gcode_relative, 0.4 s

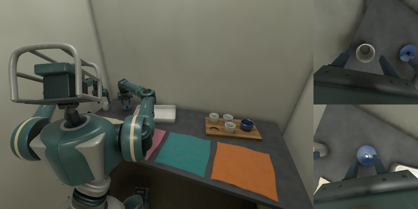R 653 1 61, 34 13 -93, 37 -93 0, 42. L 650 183 77, 20 -1 -98, -8 -100 0, 85. Base. Camera -404 -345 635, 87 8 -49, 6 -100 -6

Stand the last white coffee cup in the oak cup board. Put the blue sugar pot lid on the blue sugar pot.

T1 G91 G1 X9.7 Y3.7 Z-25.3
T2 G91 G1 X6.4 Y0.0 Z-32.8
